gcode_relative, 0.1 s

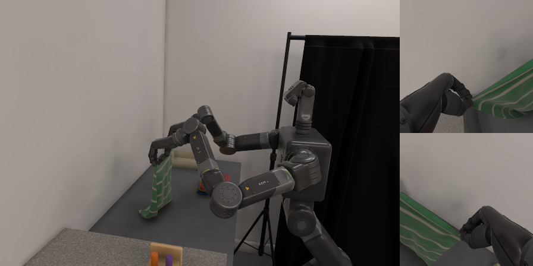R 591 -76 340, 27 0 -96, 96 0 27, 0, tips 14 38 125, 22 49 125, 4 48 125, -13 47 122, -28 49 110. L 590 185 341, 28 0 -96, -96 0 -28, 0, tips 16 -39 124, 21 -52 126, 7 -50 127, -13 -47 122, -28 -49 109. Base. Camera 258 1221 760, 15 -96 -26, -98 -17 6

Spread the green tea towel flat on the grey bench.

T1 G91 G1 X5.9 Y0.2 Z10.9 A0.0 B-0.7 C0.0 S0.0
T2 G91 G1 X6.0 Y-0.1 Z11.1 A0.0 B-0.7 C0.0 S0.0
